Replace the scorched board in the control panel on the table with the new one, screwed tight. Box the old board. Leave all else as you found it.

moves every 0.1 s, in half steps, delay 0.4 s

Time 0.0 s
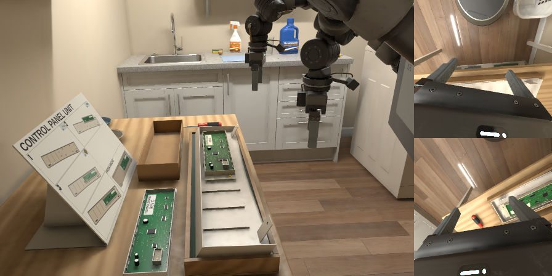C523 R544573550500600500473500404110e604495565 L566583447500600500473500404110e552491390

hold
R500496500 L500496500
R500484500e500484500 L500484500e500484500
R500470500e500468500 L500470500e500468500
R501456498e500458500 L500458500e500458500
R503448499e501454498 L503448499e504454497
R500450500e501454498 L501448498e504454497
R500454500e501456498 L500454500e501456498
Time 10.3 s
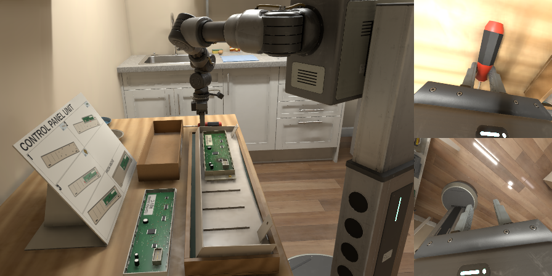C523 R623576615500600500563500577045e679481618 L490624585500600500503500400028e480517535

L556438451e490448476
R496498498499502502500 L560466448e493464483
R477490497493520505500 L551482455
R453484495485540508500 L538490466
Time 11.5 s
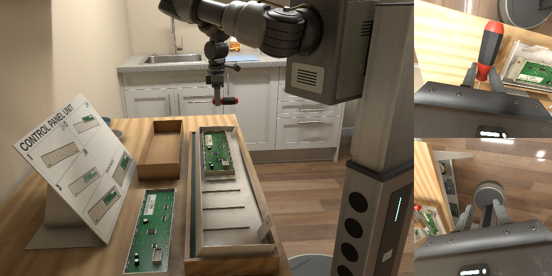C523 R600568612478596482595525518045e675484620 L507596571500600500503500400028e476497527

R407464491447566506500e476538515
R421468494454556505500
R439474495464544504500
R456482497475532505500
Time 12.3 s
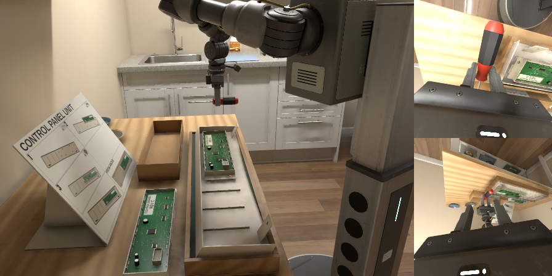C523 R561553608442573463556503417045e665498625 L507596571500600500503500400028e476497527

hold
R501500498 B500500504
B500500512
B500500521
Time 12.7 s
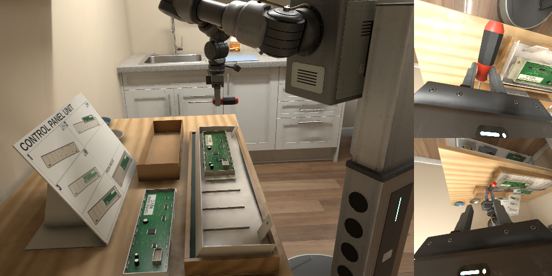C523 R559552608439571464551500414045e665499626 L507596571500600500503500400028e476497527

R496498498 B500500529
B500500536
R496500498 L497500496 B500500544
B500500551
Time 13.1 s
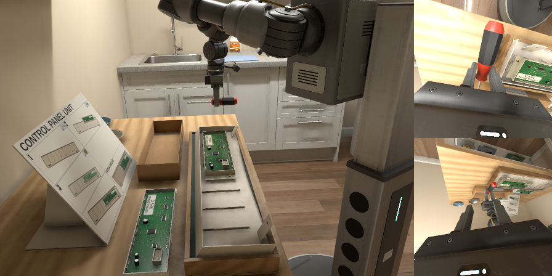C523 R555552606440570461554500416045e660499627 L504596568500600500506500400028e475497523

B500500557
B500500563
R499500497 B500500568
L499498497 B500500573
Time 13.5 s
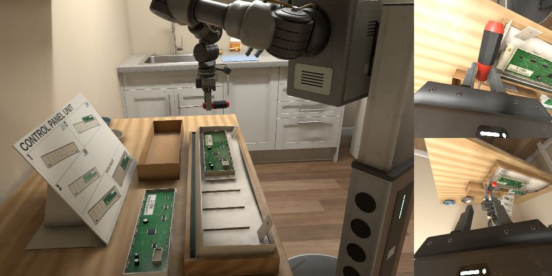C523 R539552598446571454565500424045e641499633 L494596553500600500519500402028e471497505

B500500576
B500500579
B500500580
R501498498 B500500581
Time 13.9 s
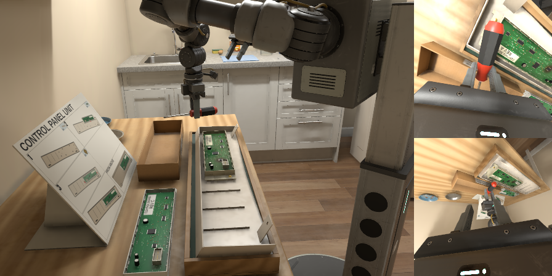C523 R518552581457571444579500438045e610499636 L483596528500600500539500408028e470497475

B500500582
B500500581
B500500579
B500500578
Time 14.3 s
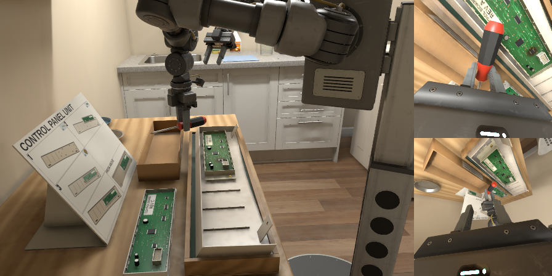C523 R497552555472571435592500460045e573499631 L476596495500600500560500420028e476497441

B501500575
B501500570
B500500566
B500500560
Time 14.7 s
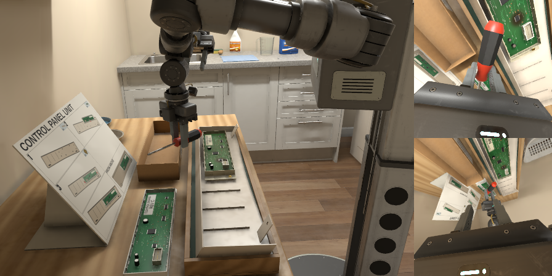C523 R483552525488571430599500483045e539499617 L478596462500600500578500437028e491497410

B500500554
L501498503 B500500547
R501500503 B500500540
B500500532
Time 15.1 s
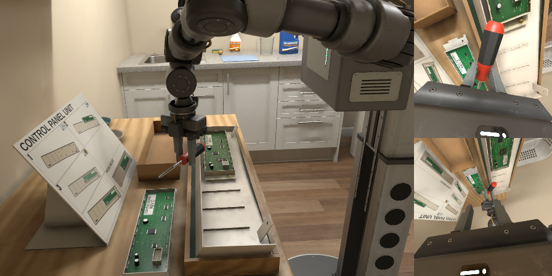C523 R478552499502571429600500503045e514499600 L485596435500600500589500454028e508497387

B500500525
R501500503 B500500516
R500500504 L498498504 B500500508
hold
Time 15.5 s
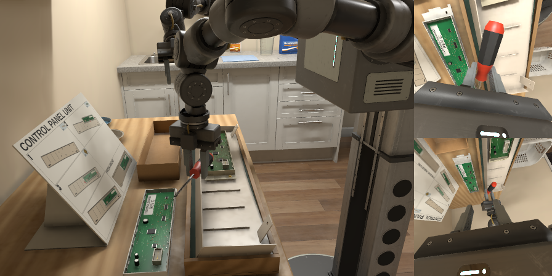C523 R477552482511571430599500516045e500499587 L492596420500600500594500466028e521497375

L501500503
L502500501
hold
hold
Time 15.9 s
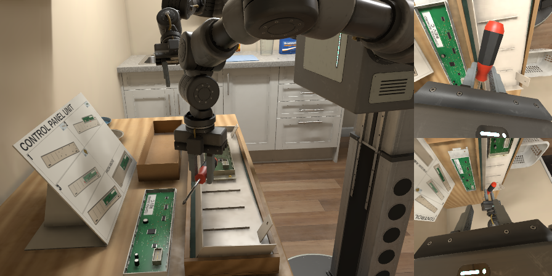C523 R477552478513571431598500519045e497499584 L494596417500600500595500469028e525497373

L495486527514492499500
L485472558529482497500
L477462581540476497500
L473454597548472496500
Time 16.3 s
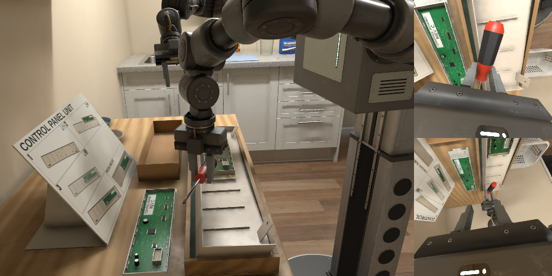C523 R477552478513571431598500519045e497499584 L494596417500600500595500469028e525497373

L472448608554468497500
L467442612558466497500
L469444604554468497500
L473452588548472496500
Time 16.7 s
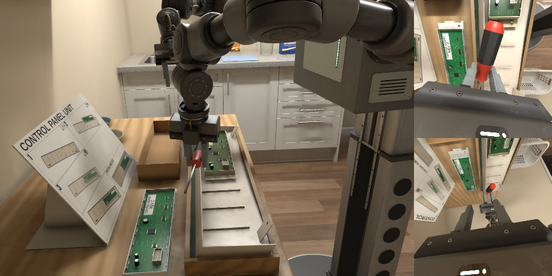C523 R477552479513571430598500519045e497499584 L489588434500596527599504486028e526501369

L479464568538478497500
L483472550528484499500
L492484528
L498494508504498500500e500496500
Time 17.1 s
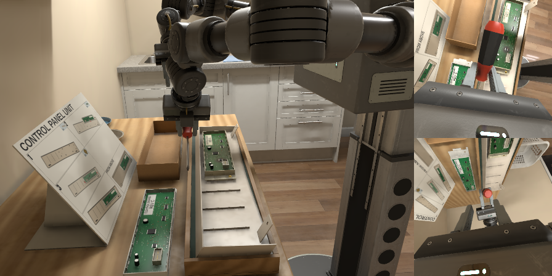C523 R477552478513571430598500519045e497499584 L482577455492579561599502511028e527511365

hold
hold
hold
hold
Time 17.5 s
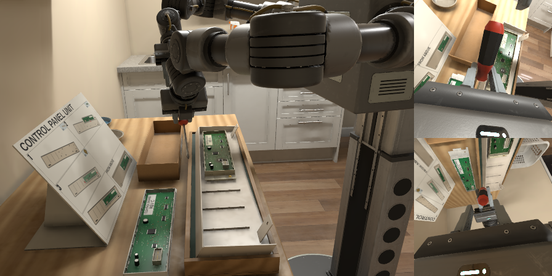C523 R477552478513571430598500519045e497499584 L480573462487571569598500518028e527515365

R502514483
R506530467500502500500
R508538459
R507540456
R507542458
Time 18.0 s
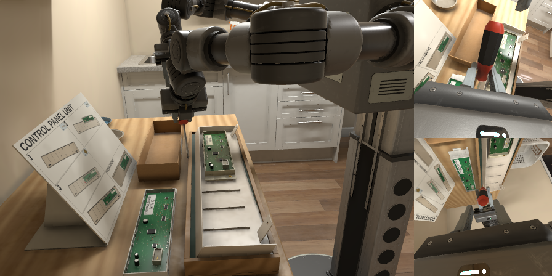C523 R477553477513571430598500519045e496499583 L480573462487571569598500518028e527514365

R507540461
R507532470
R505522478
R502512488
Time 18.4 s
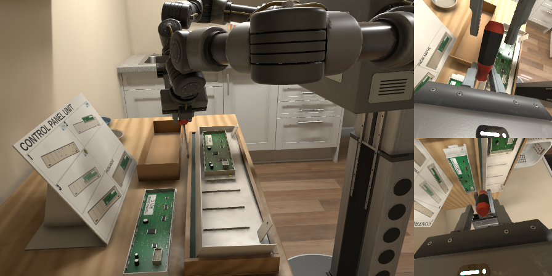C523 R479562468513571430598500518045e492505575 L480573462487571569598500518028e527514365

hold
hold
hold
R502498501500500500460
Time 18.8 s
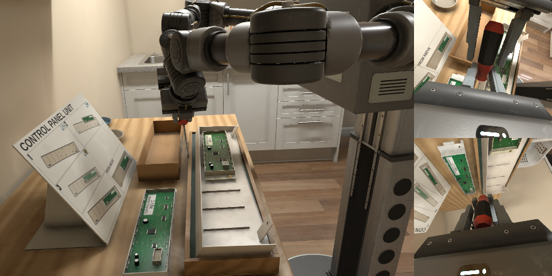C523 R480567463513571430598500518045e491508571 L480573462487571569598500518028e527514365

R500498500500500500460
R500500500500500500460
R500500500500500500471
hold
hold
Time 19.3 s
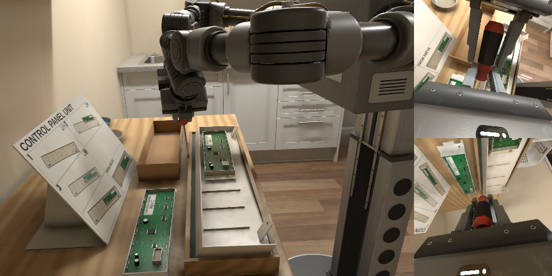C523 R480567463513571430598500518029e491508571 L480573462487571569598500518028e527514365

hold
hold
L502500501500500500527
hold
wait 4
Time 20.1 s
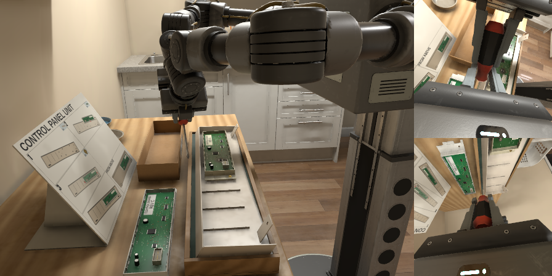C523 R480568463513571430598500518028e491508571 L480573462487571569598500518040e527514365

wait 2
L501490489
L505472473
L508454455
L513442441500498500500
L521452432498482487500
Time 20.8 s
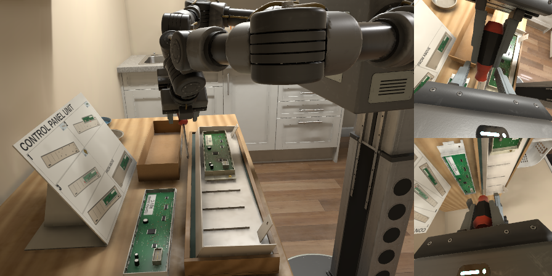C523 R480568463513571430598500518028e490508571 L480573462487571569598500518055e527513364

L533478422492456464500
R511502497507508499500 L543504419490436447500
R527504492519522494500e496470469 L548518419487426439500
R546508486533538488500e494448440 L549526422487422436500
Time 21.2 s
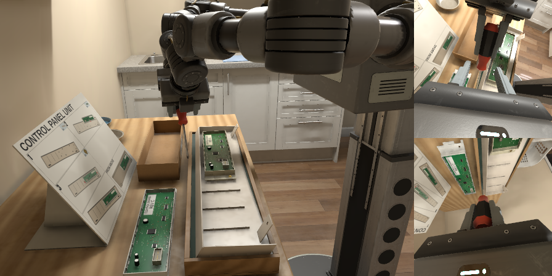C523 R480568463513571430598500518028e490508571 L482563451486571569598499521055e535507355

R560510482546550486500e494430406 L551528421486418438500
R570510479551558484500 L552528419485414442500
R577510480557562483500 L550526420483410450500e531486476
R576508481556560485500 L551526421482408457500e531484480
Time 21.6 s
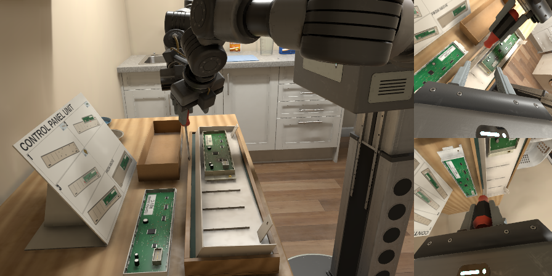C523 R484568462508577436600495506028e490503564 L492564434486581556570468564055e544504347

R569506485549554485500 L553526422482406457500
R558504488539544487500 L550526423482406461500e526488485
R545504492531534489500 L548526423479404466500e527476487
R530502495519522494500 L547524425478404473500e528464490
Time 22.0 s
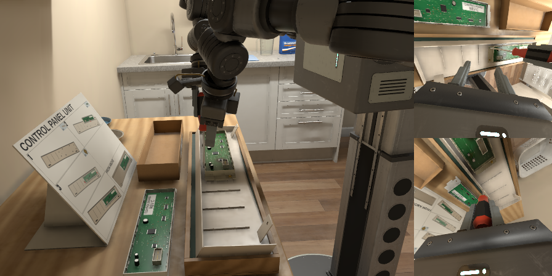C523 R499571457497595470591490460028e493488532 L503570417490591540499460592055e551502342

R514500499508510498500 L549524426480404478500e528462494
R504498500503502499500 L545520433480412482500e522472493
R499500502 L538516441482424486500e516474500
L530514452485438490500e510476503
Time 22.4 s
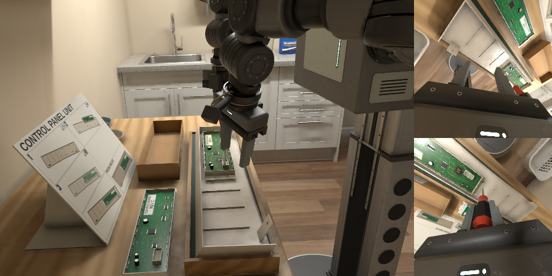C523 R511572455500600498574498433028e499485513 L514576400494598521430481568055e558497338

L524510463487452491500
L517506477492470494500
L507502490
L503500499498498499500
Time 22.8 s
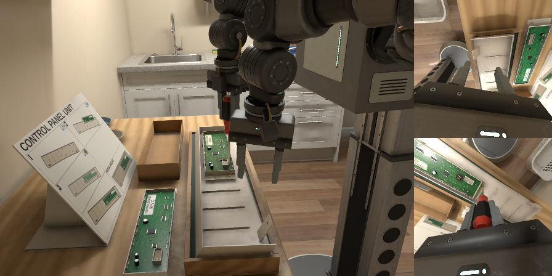C523 R512572455500600500572500431028e499485512 L524580386498600505401497514055e562492337

hold
hold
L500500500
hold
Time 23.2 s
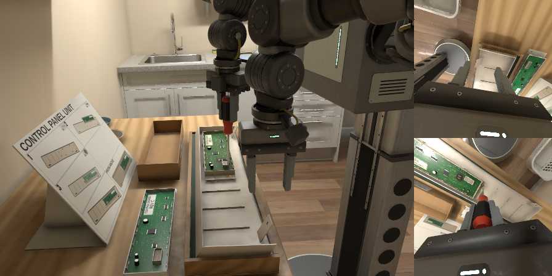C523 R511572455500600500572500431028e499485512 L526581381501600500400501496055e562492337

L500500500
hold
R502508501
R504526502
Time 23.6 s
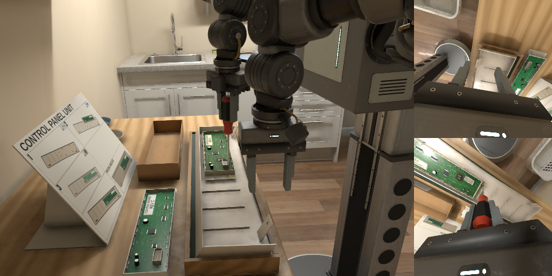C523 R511572455501600500573500431028e499485512 L526581381501600500400501496055e562492338

R505534503
R503532504
R503522504
hold
R502500501
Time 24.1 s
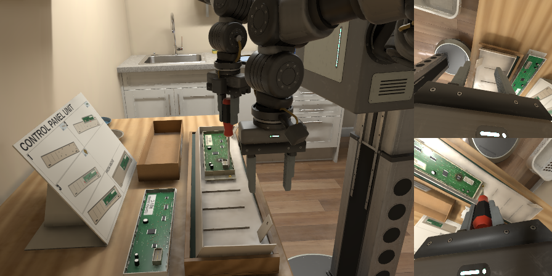C523 R512576455501600500573500431028e498488512 L526581381501600500400501496055e562492338

hold
hold
R500502500
R500506500
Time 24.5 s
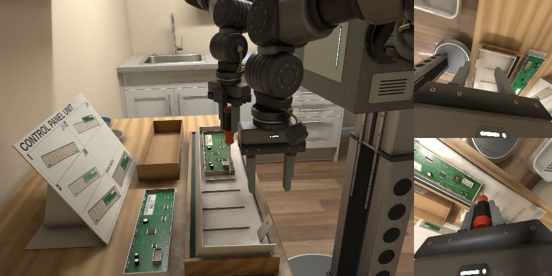C523 R512580456500600500573500431028e497490511 L526581381501600500400501496055e562492338

R500510500
R500500500
hold
hold
hold
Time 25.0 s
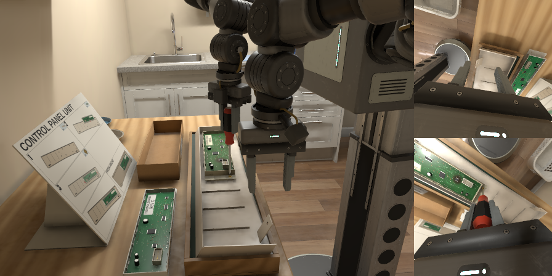C523 R512580456501600500573500431028e497491511 L526581381501600500400501496055e562492338

hold
hold
hold
R500504500498500499500
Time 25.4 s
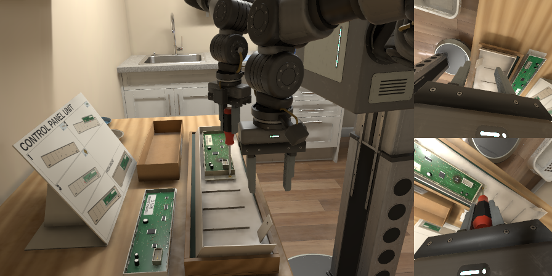C523 R512580456501600500573500431028e497491511 L526581381501600500400501496055e562492338

R501508503499494497500
R501508503498452499500
R501508503498406499500
R499508502498384499500e506486497
R500508500500380500500e510478494
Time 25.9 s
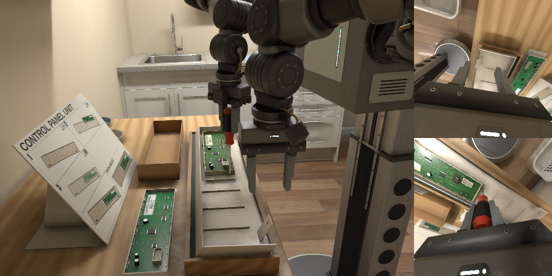C523 R512580456501600500574499432028e497491512 L526581381501600500400501496055e562492338

R500508500500380500500e512480490
R500508500500380500500e511482492
R500508500498380499500e510482494
R498508499498382499500e511482492
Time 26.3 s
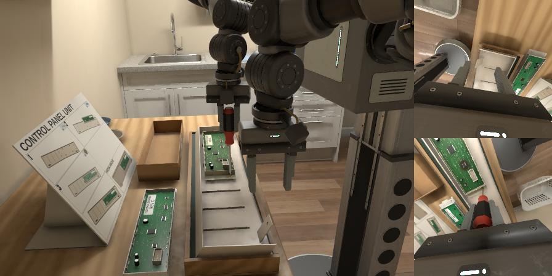C523 R512580456501600499600499504028e498487512 L526581382501600500400501496055e562492338

R500508500498382499500e511482492
R500508500497380501500e512482490
R501508498497380501500e512482490
R499508497498382499500e513484489
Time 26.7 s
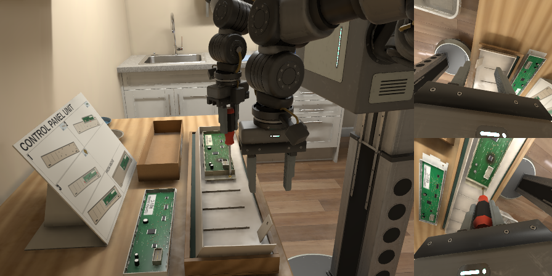C523 R512580456501600500568499573028e501483511 L527581381501600500400501496055e562492338

R501508498498380499500e515484490
R501508498497380501500e515484490
R501508498497380501500e515484490
R501508498498382499500e515484490
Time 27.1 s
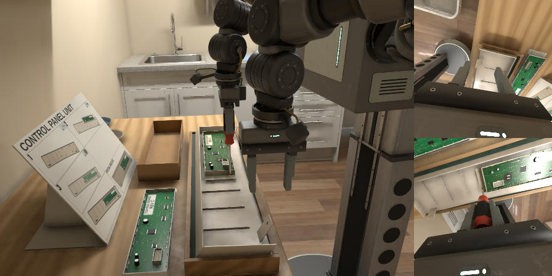C523 R512580456501600500486500599028e503478509 L527581382501600500400501496055e562492338

R501508498498380499500e508492493
R503508499496380498500e501500498
R502508501496382498500e496504503
R502508501496380498500e494508503
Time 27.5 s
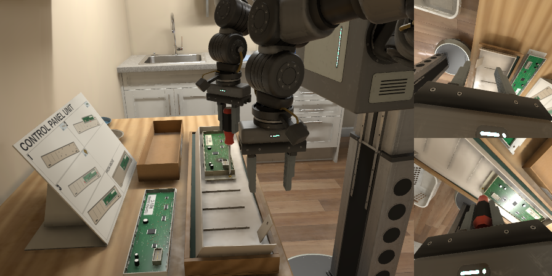C523 R512580456501600500409501542028e508472506 L527581382501600500400501496055e562492338

R502508501496380498500e497504501
R502508501498382499500e495506502
R503508499498382499500
R502508501499380497500e496508500
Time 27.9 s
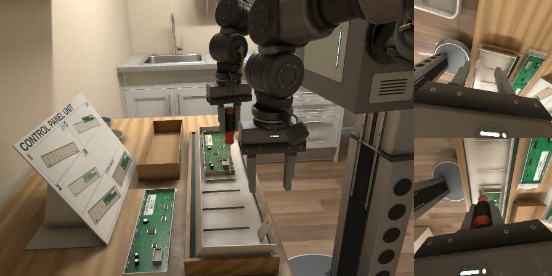C523 R512580456501600500411501455028e509472506 L527581381501600500400501496055e562492338

R502508501499380497500e497504501
R502508501498388499500
R502508501498430499500
hold
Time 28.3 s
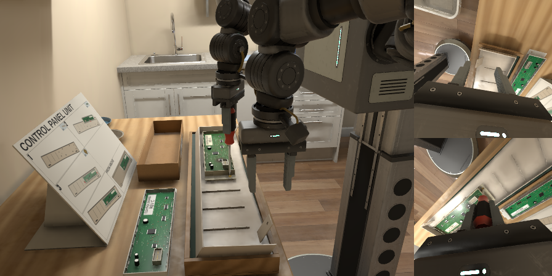C523 R512580456501600500479500402028e509471506 L527581381501600500400501496055e562492338

R500508500501494498500
hold
hold
R502502501
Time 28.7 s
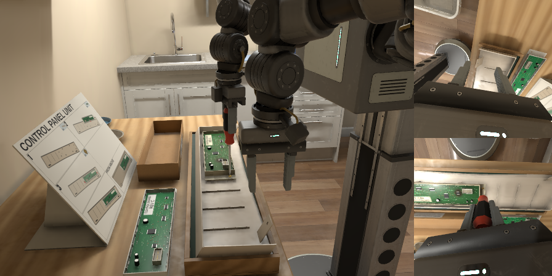C523 R512580456500600500531499405028e510470505 L527581382501600500400501496055e562492338

R502496501499508497500
R500494500501550498500
R498496499502592501500
R500500500502610501500
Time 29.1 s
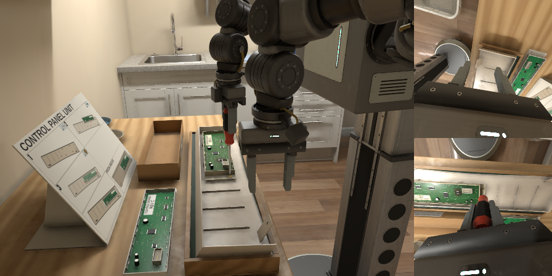C523 R512580456501600500532500405028e511470505 L526581381501600500400501496055e562492338

R500500500500614500500
R500500500500614500500
R500498500502614501500e487516507
R500500500503616499500
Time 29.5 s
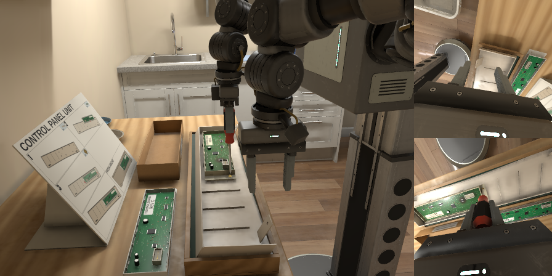C523 R512579456501600500475500403028e508473507 L526581381501600500400501496055e562492338

R500500500503616499500
R498500499502616501500
R498500499502614501500e490516506
R499500502500614500500
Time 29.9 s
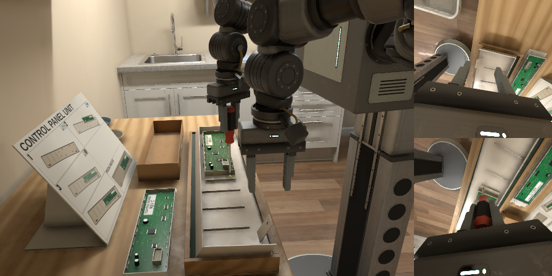C523 R512579456502600500410501457028e504477509 L526581381501600500400501496055e562492338

R502498501500614500500
R499500502503614499500
R499500502503616499500
R500500500503616499500e492516502
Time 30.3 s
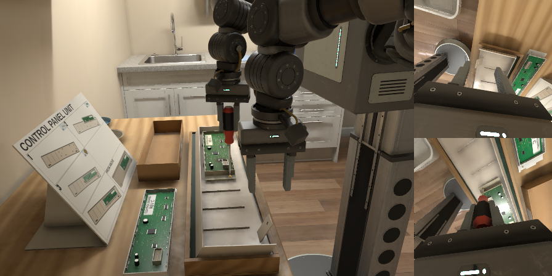C523 R512579455501600499409502542028e501482511 L526581381501600500400501496055e562492338

R502500501503614499500
R501500503502614501500
R501500503502614501500e500500500
R502500501503614499500
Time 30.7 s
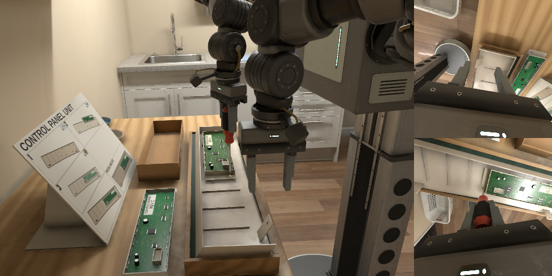C523 R512579456502600500474501596028e498487512 L526581381501600500400501496055e562492338

R502498501503614499500e503494499
R502500501500616500500e504490500
R502498501502616501500
R502498501501614498500e500500500
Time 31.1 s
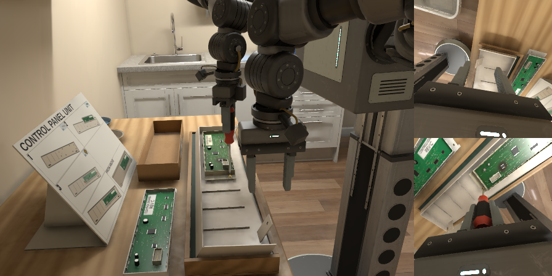C523 R512579456501600500557499582028e498489512 L526581381501600500400501496055e562492338

R500500500501606498500e502494501
R499506502500566500500
R502510501500516500500
R500506500500454500500
